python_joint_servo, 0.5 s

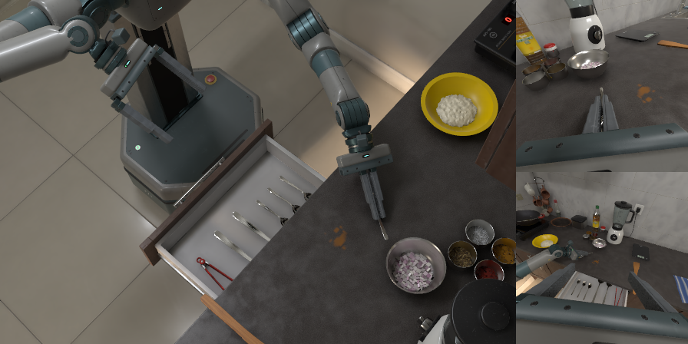R joints -3 107 35 143 -98 58 58, 504 -317 521, 80 20 -56, 24 -97 0, 128. L joints 50 -2 -35 63 -155 47 1, 888 -88 151, 72 -46 -52, -54 -84 0, 5. Torso joints 685. Camera 1178 -721 1688, -35 30 -89, 74 67 -6
right.servo_j([-0.045, 1.874, 0.614, 2.490, -1.717, 1.009, 1.006])
right.gripper.move(0.128)
left.servo_j([0.868, -0.037, -0.617, 1.095, -2.707, 0.812, 0.021])
left.gripper.move(0.005)
torso.move(0.685)

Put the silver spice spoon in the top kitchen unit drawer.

left.servo_j([0.883, -0.035, -0.614, 1.135, -2.710, 0.861, 0.039])
left.gripper.move(0.000)
